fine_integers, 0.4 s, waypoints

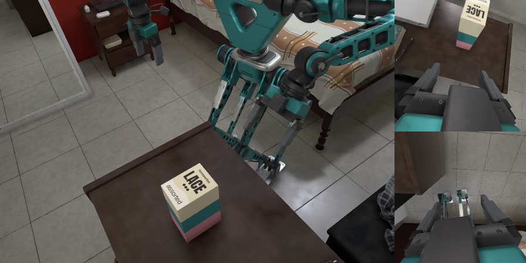R 429 -147 212, 0 0 -100, 0 -100 0, 94. L 481 363 196, 64 -11 -76, -13 -99 4, 94. Camera 903 611 749, -44 -52 -73, -69 72 -10
42881,-14694,21181,-31376,-8,-20,9400,48082,36332,19625,28719,-1746,10478,9400

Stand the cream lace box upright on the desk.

42970,-14985,21123,-31418,3,7,9400,55881,34137,18758,26481,-2472,14473,9400
